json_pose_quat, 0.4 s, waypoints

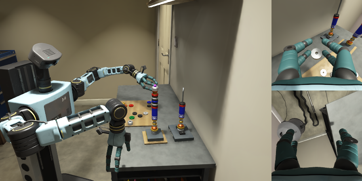R 530 -173 108, 0 0 -100, 0 100 0, 112, tips 19 -66 131, 19 66 131, -19 66 131, -19 -66 131. L 532 429 209, 88 -27 -40, -30 -96 0, 22, tips 19 20 130, 19 -18 130, -19 -24 131, -19 23 131. Base. Camera 810 -774 658, -30 88 -36, 95 31 -2
{"right": {"position": [0.530, -0.173, 0.108], "rotation": [0.001, 0.000, -1.000, 0.001], "gripper": 0.112, "thumb": [0.019, -0.066, 0.131], "index": [0.019, 0.066, 0.131], "middle": [-0.019, 0.066, 0.131], "ring": [-0.019, -0.066, 0.131]}, "left": {"position": [0.532, 0.429, 0.209], "rotation": [0.081, 0.826, -0.126, 0.544], "gripper": 0.022, "thumb": [0.019, 0.020, 0.130], "index": [0.019, -0.018, 0.130], "middle": [-0.019, -0.024, 0.131], "ring": [-0.019, 0.023, 0.131]}, "base": [0.000, 0.000, 0.000]}

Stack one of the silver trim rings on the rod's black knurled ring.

{"right": {"position": [0.529, -0.173, 0.108], "rotation": [0.001, 0.000, -1.000, 0.000]}, "left": {"position": [0.635, 0.337, 0.299], "rotation": [0.098, 0.819, -0.153, 0.544], "gripper": 0.023, "index": [0.019, -0.019, 0.130], "middle": [-0.019, -0.019, 0.130], "ring": [-0.019, 0.019, 0.130]}}
